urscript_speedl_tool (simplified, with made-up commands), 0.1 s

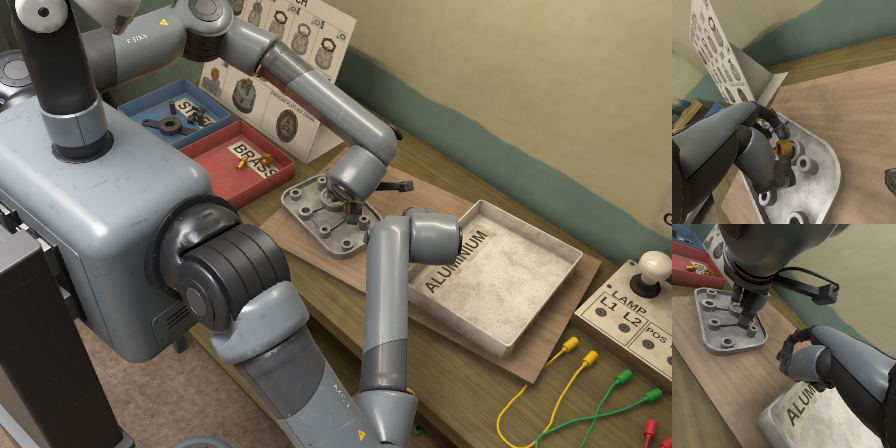R 139 894 799, -12 98 14, 21 -12 97, 0, tips 36 77 95, 30 110 120, 6 40 65, -13 37 59. L 43 927 936, -1 100 4, 18 4 -98, 12, tips 17 -27 107, 26 -65 110, 6 -45 63, -14 -42 56. Camera 969, 1 72 70, 100 -2 0

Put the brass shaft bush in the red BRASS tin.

right: speedl(in_tool([0.000, 0.000, 0.000, 0.00, 0.00, 0.00]), a=5)
right: rq_move(254)
right: set_thumb([0.000, 0.000, 0.000])
right: set_index([0.000, 0.000, 0.000])
right: set_middle([0.000, 0.000, 0.000])
right: set_ring([0.000, 0.000, 0.000])
left: speedl(in_tool([-0.001, 0.003, -0.041, 0.00, 0.00, 0.00]), a=5)
left: rq_move(255)
left: set_thumb([0.000, -0.010, 0.001])
left: set_index([0.000, 0.010, 0.000])
left: set_middle([0.000, 0.000, 0.000])
left: set_ring([0.000, 0.000, 0.000])
